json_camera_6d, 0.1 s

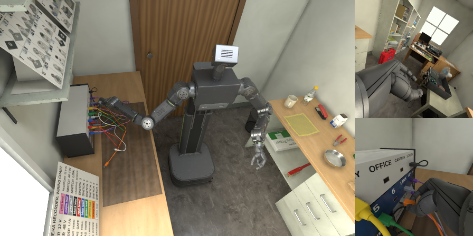R -598 -88 1531, -70 56 44, -28 -79 55, 3, tips 13 28 104, 13 50 105, 5 38 53, -9 36 47, -18 35 43. L 467 287 1225, -66 73 -19, -75 -60 28, 13, tips 13 -21 104, 13 -57 105, 5 -36 63, -8 -34 55, -18 -33 50. Base. Camera 1282, 8 -65 -76
{"right": {"position": [-0.598, -0.088, 1.531], "rotation": [-0.656, -0.261, -0.708, -0.279, -0.787, 0.550], "gripper": 0.003, "thumb": [0.013, 0.028, 0.104], "index": [0.013, 0.050, 0.105], "middle": [0.005, 0.038, 0.053], "ring": [-0.009, 0.036, 0.047], "little": [-0.018, 0.035, 0.043]}, "left": {"position": [0.467, 0.287, 1.225], "rotation": [-0.092, -0.332, -0.939, -0.749, -0.598, 0.285], "gripper": 0.013, "thumb": [0.013, -0.021, 0.104], "index": [0.013, -0.057, 0.105], "middle": [0.005, -0.036, 0.063], "ring": [-0.008, -0.034, 0.055], "little": [-0.018, -0.033, 0.050]}, "base": [0.000, 0.000, 0.000]}

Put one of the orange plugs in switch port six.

{"right": {"position": [-0.606, -0.085, 1.530], "rotation": [-0.657, -0.257, -0.708, -0.280, -0.789, 0.546], "gripper": 0.000, "thumb": [0.013, 0.040, 0.100], "index": [0.015, 0.038, 0.101], "middle": [0.005, 0.038, 0.053], "ring": [-0.009, 0.036, 0.047], "little": [-0.018, 0.035, 0.043]}, "left": {"position": [0.467, 0.287, 1.225], "rotation": [-0.090, -0.332, -0.939, -0.749, -0.599, 0.284], "gripper": 0.013, "thumb": [0.013, -0.021, 0.104], "index": [0.013, -0.057, 0.105], "middle": [0.005, -0.037, 0.062], "ring": [-0.008, -0.034, 0.055], "little": [-0.018, -0.033, 0.049]}, "base": [0.000, 0.000, 0.000]}
